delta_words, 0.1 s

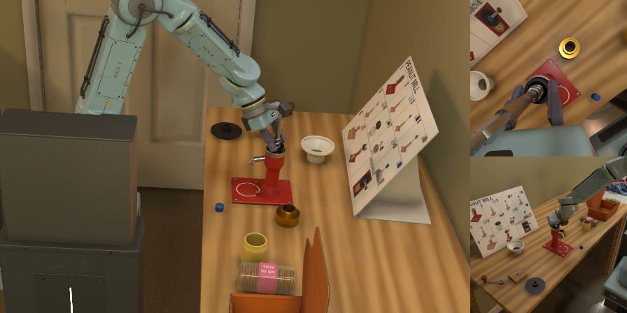R 162 911 1500, 49 82 -28, -49 -1 -87, 39. Camera 1064, 4 53 84, 100 -7 0

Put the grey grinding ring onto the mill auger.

R right 0 open 11
